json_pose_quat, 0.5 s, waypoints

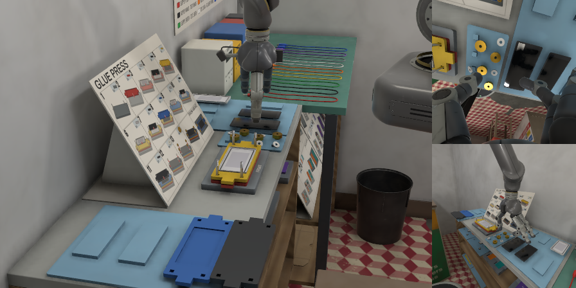R 542 -106 78, -1 3 -100, 48 -88 -3, 71, tips 0 -55 176, 30 124 158, 0 40 168, -30 125 157. Base. Camera -162 1225 616, 49 -78 -39, -85 -52 -1
{"arm": {"position": [0.542, -0.106, 0.078], "rotation": [0.014, -0.969, -0.247, 0.002], "gripper": 0.071, "thumb": [0.000, -0.055, 0.176], "index": [0.030, 0.124, 0.158], "middle": [0.000, 0.040, 0.168], "ring": [-0.030, 0.125, 0.157]}, "base": [0.000, 0.000, 0.000]}

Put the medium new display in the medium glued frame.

{"arm": {"position": [0.555, -0.146, 0.053], "rotation": [0.014, -0.987, -0.158, 0.001], "gripper": 0.052, "thumb": [0.000, -0.043, 0.174], "index": [0.030, 0.122, 0.160], "middle": [0.000, 0.032, 0.163], "ring": [-0.030, 0.121, 0.160]}}
